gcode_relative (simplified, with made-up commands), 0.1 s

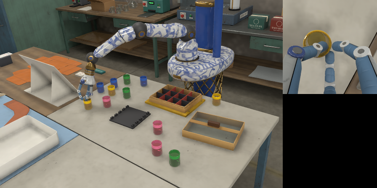R 712 -303 63, 42 0 -91, 1 -100 0, 11, tips 0 -13 146, 12 7 146, -11 6 147. Base. Camera 1557 1038 887, -62 -62 -47, -68 73 -8

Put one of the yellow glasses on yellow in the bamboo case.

G91 G1 X0.0 Y-0.1 Z-0.4 A0.0 B0.0 C0.0 S2.3
M100 (thumb) 0.0 1.0 0.0
M100 (middle) 1.5 -0.3 0.0
